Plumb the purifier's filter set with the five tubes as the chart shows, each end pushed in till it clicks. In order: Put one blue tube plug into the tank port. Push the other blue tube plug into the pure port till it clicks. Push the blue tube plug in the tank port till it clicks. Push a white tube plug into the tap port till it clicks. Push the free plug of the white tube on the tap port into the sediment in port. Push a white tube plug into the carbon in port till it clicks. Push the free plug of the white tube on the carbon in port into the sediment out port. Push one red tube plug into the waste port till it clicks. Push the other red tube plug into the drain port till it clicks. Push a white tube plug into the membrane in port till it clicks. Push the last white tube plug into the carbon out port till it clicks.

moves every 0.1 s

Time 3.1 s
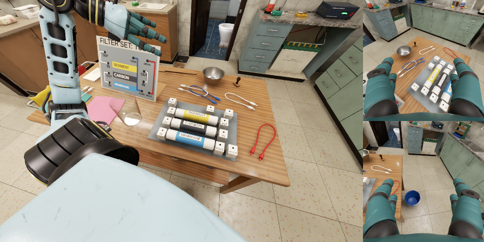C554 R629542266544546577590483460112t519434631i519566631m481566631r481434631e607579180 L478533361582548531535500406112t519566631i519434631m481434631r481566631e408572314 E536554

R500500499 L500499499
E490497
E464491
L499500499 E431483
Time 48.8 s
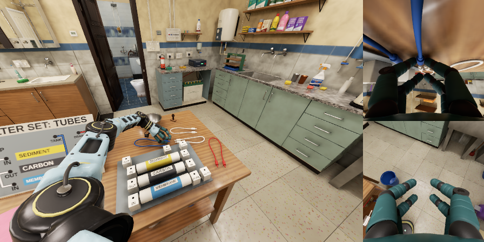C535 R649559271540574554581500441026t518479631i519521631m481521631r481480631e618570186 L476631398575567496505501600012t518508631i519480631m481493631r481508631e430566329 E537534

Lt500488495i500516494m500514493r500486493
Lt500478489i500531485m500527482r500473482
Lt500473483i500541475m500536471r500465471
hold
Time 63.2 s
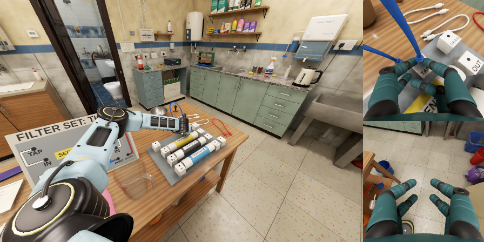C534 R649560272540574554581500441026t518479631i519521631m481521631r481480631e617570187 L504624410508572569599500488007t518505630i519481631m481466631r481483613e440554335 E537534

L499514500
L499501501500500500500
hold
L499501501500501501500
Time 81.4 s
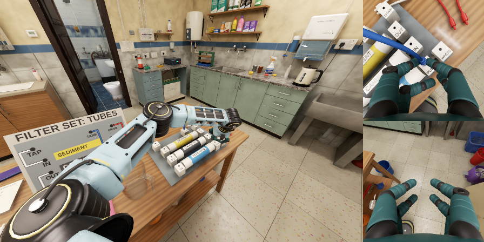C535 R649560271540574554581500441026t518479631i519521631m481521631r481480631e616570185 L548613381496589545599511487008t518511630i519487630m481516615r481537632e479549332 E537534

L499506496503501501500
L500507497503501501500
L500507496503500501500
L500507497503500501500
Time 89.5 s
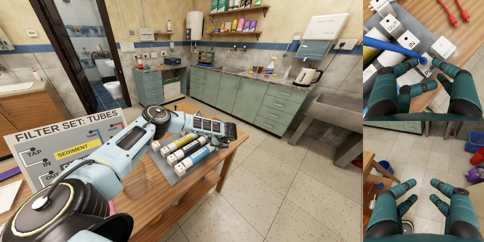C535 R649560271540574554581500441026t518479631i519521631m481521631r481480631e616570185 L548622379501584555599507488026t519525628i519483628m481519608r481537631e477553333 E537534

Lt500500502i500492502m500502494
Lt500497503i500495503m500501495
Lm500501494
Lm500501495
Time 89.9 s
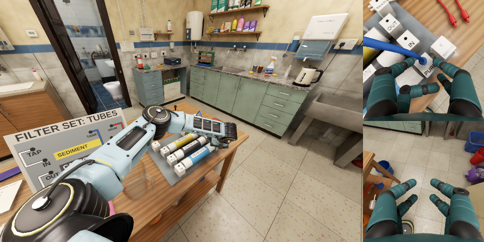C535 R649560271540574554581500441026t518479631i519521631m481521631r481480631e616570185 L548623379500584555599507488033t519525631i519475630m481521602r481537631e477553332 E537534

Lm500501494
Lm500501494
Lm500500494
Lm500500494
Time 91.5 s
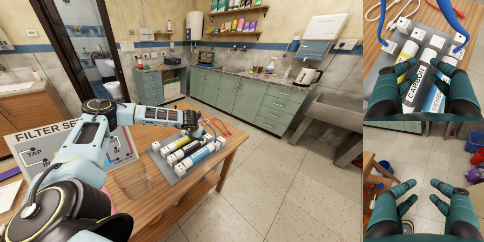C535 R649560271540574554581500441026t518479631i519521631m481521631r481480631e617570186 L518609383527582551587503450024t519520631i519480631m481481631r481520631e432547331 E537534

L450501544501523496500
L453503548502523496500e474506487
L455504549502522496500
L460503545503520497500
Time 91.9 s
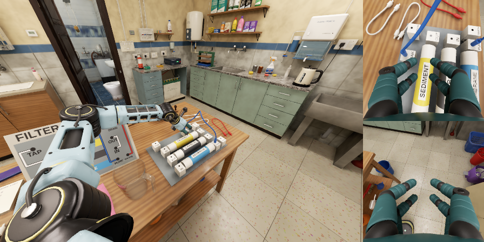C535 R649560271540574554581500441026t518479631i519521631m481521631r481480631e617570185 L503610397542580542571500429024t519520631i519480631m481480631r481520631e421550326 E537534

L467502537503516497500
L477501526502512498500
L487500514
hold
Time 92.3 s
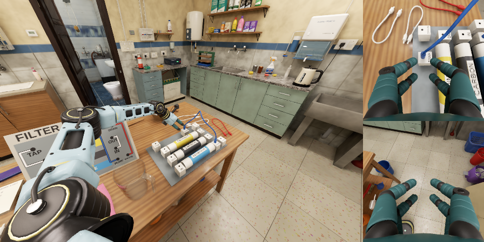C535 R649560271540574554581500441026t518479631i519521631m481521631r481480631e617570185 L494611407551578536559499419024t519520631i519480631m481480631r481520631e422552326 E537534

hold
hold
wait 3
L500499498
hold
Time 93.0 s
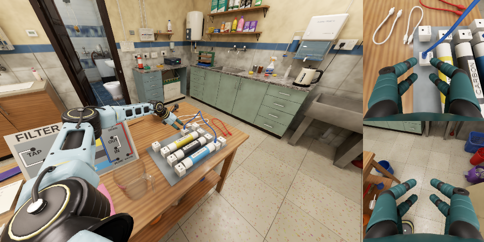C535 R649560271540574554581500441026t518479631i519521631m481521631r481480631e617570185 L493611408551578536559500419024t519520631i519480631m481480631r481520631e422552327 E537534

L500499498
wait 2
L505510501501501499500
L510519504
L513525506
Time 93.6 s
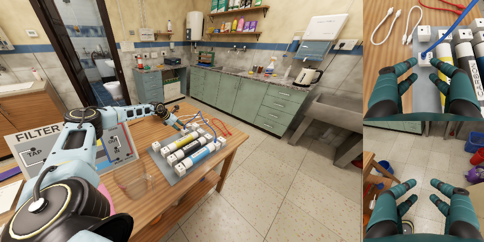C535 R649560271540574554581500441026t518479631i519521631m481521631r481480631e617570186 L495613408551578536558500419024t519520631i519480631m481480631r481520631e423552328 E537534

L513523508
L511519507
L508513505
L505508502
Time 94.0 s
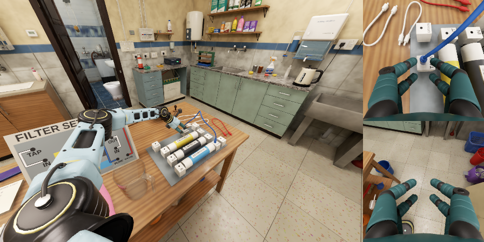C535 R649560271540574554581500441026t518479631i519521631m481521631r481480631e616570185 L499620411552578536558499418024t519520631i519480631m481480631r481520631e429555330 E537534

hold
hold
hold
Lt500496500i500505500m500505500r500495500
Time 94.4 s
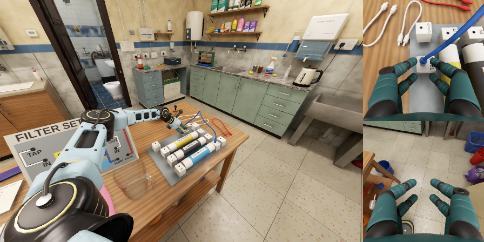C535 R649560271540574554581500441026t518479631i519521631m481521631r481480631e617570185 L500621411552577536558500418023t519520631i519480631m481480631r481520631e430556330 E537534

hold
Lt500496500i500505500m500505500r500495500
Lt500496500i500505500m500505500r500495500
Lt500496500i500505500m500505500r500495500
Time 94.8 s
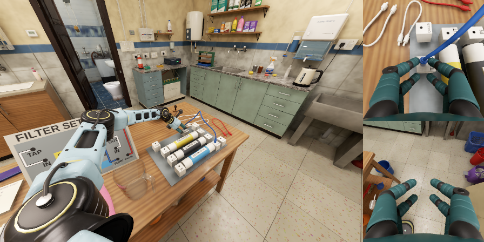C535 R649560271540574554581500441026t518479631i519521631m481521631r481480631e617570185 L499621411552577537558500418013t519515631i519486632m481486631r481514631e430556330 E537534

Lt500496500i500500499m500501500r500495500
Lt500501500r500495500
Lt500501500i500500499r500495500
Lr500495500
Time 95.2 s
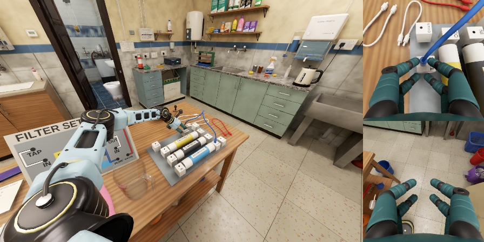C535 R649560271540574554581500441026t518479631i519521631m481521631r481480631e617570185 L499621411552577537558500418014t519515631i519485631m481485632r481508631e430555330 E537534

Lt500498500m500503499r500499500
Lt500488495i500516493m500518492r500486492
Lt500479489i500530483m500532481r500473481
Lt500473484i500537474m500540471r500467473
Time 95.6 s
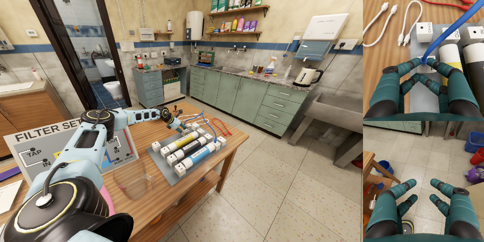C535 R649560271540574554581500441026t518479631i519521631m481521631r481480631e617570185 L499621411552577537558500418008t519512630i519488630m481487631r481495624e430556330 E537534

Lt500474485i500535476m500539473r500476480
Lr500479483
Li500535476
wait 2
L500490498
L501482498
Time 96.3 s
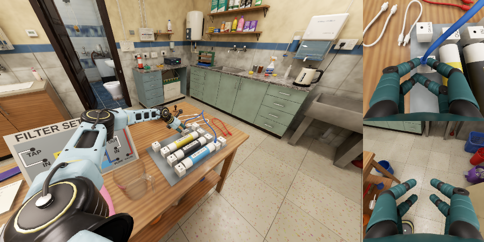C535 R649560271540574554581500441026t518479631i519521631m481521631r481480631e617570185 L499621411551578536558500418008t519512630i519488630m481487631r481495624e430555330 E537534

L504475500
L505475501
L505484502
hold
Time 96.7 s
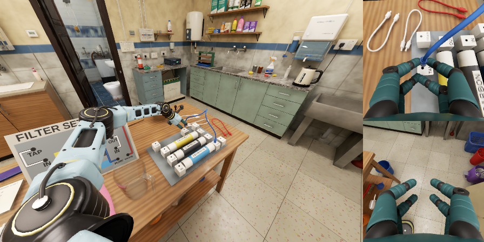C535 R649560271540574554581500441026t518479631i519521631m481521631r481480631e616570186 L501614412552577537558500418008t519512630i519488630m481488631r481495624e430553331 E537534

hold
hold
hold
hold
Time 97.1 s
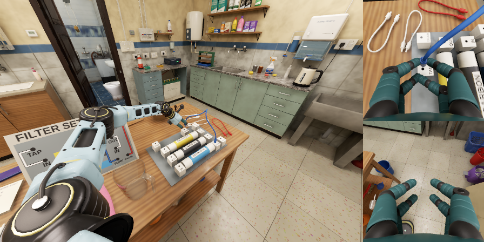C535 R649560271540574554581500441026t518479631i519521631m481521631r481480631e617570185 L501613413552577537558500418008t519512630i519488630m481488631r481495624e430553331 E537534

L499499499
Lt500477488m500521488r500493493
Lm500490500r500492493
Lm500490501r500489491
Lm500489501r500488491
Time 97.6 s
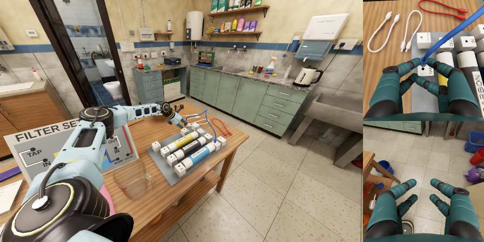C535 R649560271540574554581500441026t518479631i519521631m481521631r481480631e617570185 L501613413552577537558500418008t519512630i519488630m481480632r481489619e430553331 E537534

Lm500489501r500491492
Lm500489500r500495493
Lm500489499r500497494
Lm500491499r500498495
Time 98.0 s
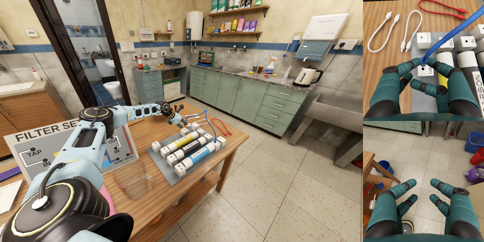C535 R649560271540574554581500441026t518479631i519521631m481521631r481480631e616570185 L501613413552577537558500418008t519512630i519488630m481467632r481482610e430553331 E537534

hold
hold
hold
L499500499
L498503498
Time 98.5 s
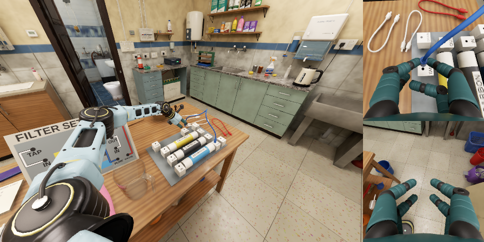C535 R649560271540574554581500441026t518479631i519521631m481521631r481480631e616570185 L501614413552577537558500418008t519512630i519488630m481463631r481481608e430553331 E537534

L497505498
L497506498500500499500
L497506498
L497506497
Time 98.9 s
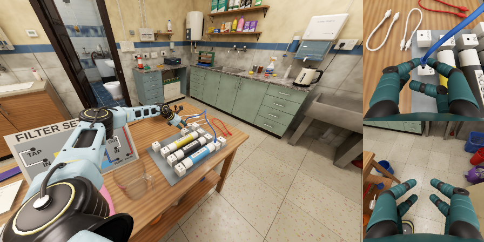C535 R649560271540574554581500441026t518479631i519521631m481521631r481480631e617570185 L500616412552577537558500418008t519512630i519488630m481463631r481481608e429554330 E537534

L496506497500500499500
L496506497
L497506498
L499506499
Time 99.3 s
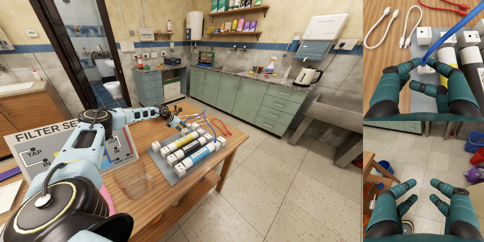C535 R649560271540574554581500441026t518479631i519521631m481521631r481480631e617570185 L499618412553577537558499418008t519512630i519488630m481463631r481481608e429555330 E537534

L500507499
L500507499
L500507499
L499506499
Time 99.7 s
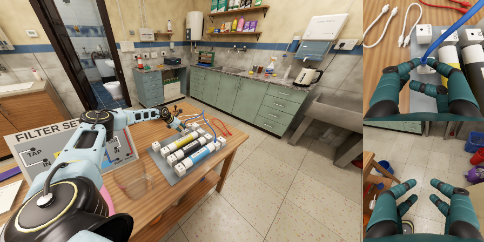C535 R649560271540574554581500441026t518479631i519521631m481521631r481480631e616570185 L499620412553577537558499418008t519512630i519488630m481463631r481481608e429556330 E537534

L499507499
L499508499
L499509499
L499509500
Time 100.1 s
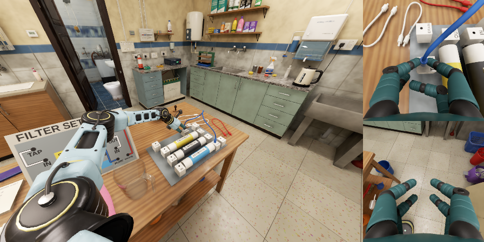C535 R649560271540574554581500441026t518479631i519521631m481521631r481480631e617570186 L500622412553576537558500418008t519512630i519488630m481463631r481481608e430557331 E537534

L498510499
L499511500
L499512500
L499513500
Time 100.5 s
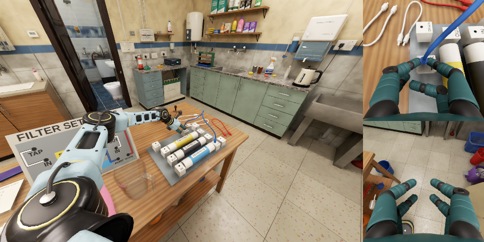C535 R649560272540574554581500441026t518479631i519521631m481521631r481480631e617570186 L500623413553576538558500419008t519512630i519488629m481463631r481481608e430557332 E537534

L499513500
L499513499e505501502
L499515499
L499501501499500500500
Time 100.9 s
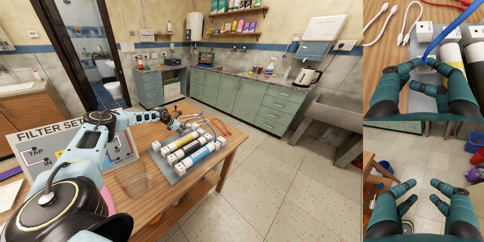C534 R649559272540574554581500441026t518479631i519521631m481521631r481480631e617570187 L500623413554575538558500419008t519512630i519488629m481463631r481481608e431557332 E537534

L499501500499500501500
hold
hold
L499502500
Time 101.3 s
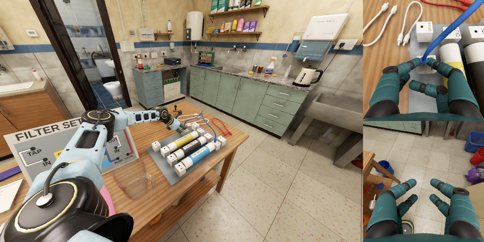C535 R649559271540574554581500441026t518479631i519521631m481521631r481480631e617570187 L499622412554575538558500419008t519512630i519488629m481463631r481481608e430556331 E537534

hold
L500502500499500501500
L500504499
L500505499
L500506499499500501500
L499505499
L499501499
L499497499
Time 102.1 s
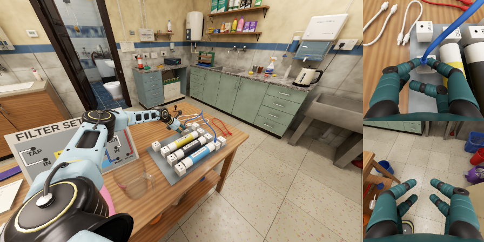C535 R649559271540574554581500441026t518479631i519521631m481521631r481480631e617570186 L499622412553576538558499419008t519512630i519488629m481463631r481481608e430556331 E537534

L500496500
hold
L500497499
hold
hold
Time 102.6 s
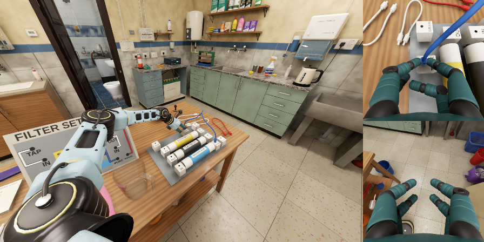C535 R649559271540574554581500441026t518479631i519521631m481521631r481480631e617570186 L499622412553577537558499419008t519512630i519488629m481463631r481481608e430555330 E537534

Lt500495497i500515492r500498494
Lt500514499i500494498
Lt500513498r500498494
Lt500513498i500494498r500499494
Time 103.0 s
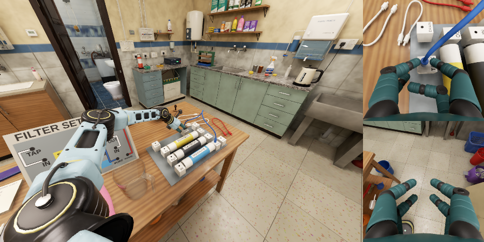C535 R649559271540574554581500441026t518479631i519521631m481521631r481480631e617570186 L500622412553577537558499419020t519522629i519486628m481463631r481480603e430555330 E537534

Lt500505500i500490500r500499494
L499500499t500499502i500491502r500499494
Li500494503r500499494
Lt500497502i500498503r500500494
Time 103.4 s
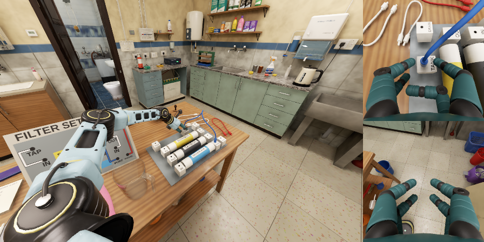C535 R649559271540574554581500441026t518479631i519521631m481521631r481480631e617570186 L499622412553577537558499419033t519526630i519476629m481463631r481478596e430555331 E537534

Lr500500494
Lr500500494
Lr500500494
Lr500500494
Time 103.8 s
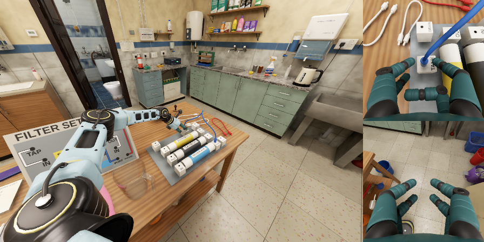C535 R649559271540574554581500441026t518479631i519521631m481521631r481480631e617570186 L499622412553577537558499419032t519524631i519476631m481463631r481478587e430555331 E537534

hold
hold
L489491492t500497500i500503500m500512500r500529540
L479482485r500542546
L470468479499498499500t500497500i500503500m500512500
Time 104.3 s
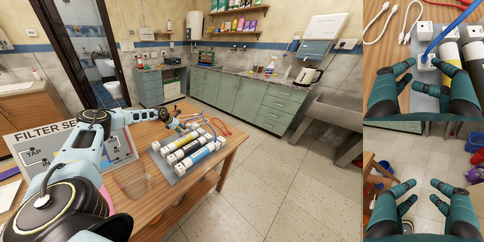C535 R649559271540574554581500441026t518479631i519521631m481521631r481480631e616570186 L496620410553577537558499419028t519522631i519478631m481471631r481495616e426554329 E537534

L467458476496496498500t500498499i500503499m500501499r500523514
L470450478490490496500t500494498i500508498m500505498r500503502
L474446481484484494500t500500501i500500501m500505500r500505502
L479447485480479492500t500502501i500498501
